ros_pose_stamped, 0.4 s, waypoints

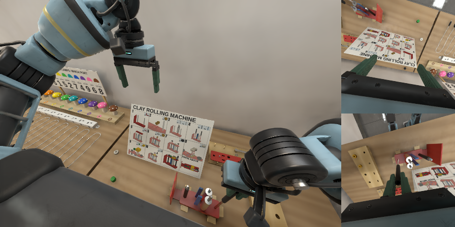R 284 -115 234, 1 0 -100, 0 100 0, 14. L 440 235 435, 0 0 -100, 0 100 0, 110. Base. Camera 135 26 616, 72 24 -65, 31 -95 0
right_pose: {position: {x: 0.2835, y: -0.1149, z: 0.2342}, orientation: {x: 0.002, y: 1.000, z: 0.000, w: 0.005}}
right_gripper: {position: 0.0139}
left_pose: {position: {x: 0.4401, y: 0.2351, z: 0.4346}, orientation: {x: 0.000, y: -1.000, z: 0.001, w: 0.000}}
left_gripper: {position: 0.1100}
base: {forward: 0.0000, left: 0.0000, turn_left: 0.000}

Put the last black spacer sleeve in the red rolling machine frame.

right_pose: {position: {x: 0.2847, y: -0.1156, z: 0.1869}, orientation: {x: 0.002, y: 1.000, z: 0.001, w: 0.009}}
right_gripper: {position: 0.0069}
base: {forward: -0.0002, left: 0.0002, turn_left: 0.000}
